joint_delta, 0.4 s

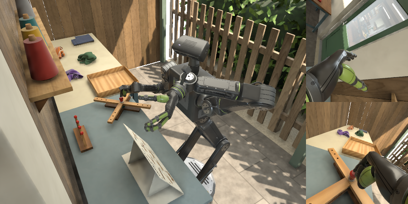R joints -19 31 17 134 -20 -102 93, 303 -504 127, 33 -29 -90, -13 -96 26, 0, tips 21 45 80, 18 48 124, 6 43 74, -10 40 66, -22 39 60. L joints 5 129 30 118 -112 63 1, 486 334 648, 97 -26 -2, -24 -91 33, 96, tips 15 12 123, 21 -106 124, 4 -106 125, -13 -107 122, -28 -104 102. Torso joints 457. Base. Camera 735 892 1151, -36 -71 -60, -88 47 -2

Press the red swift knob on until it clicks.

R493492494487491518510500t500501500i499501501m500500500r500500500l500500500 B500500500
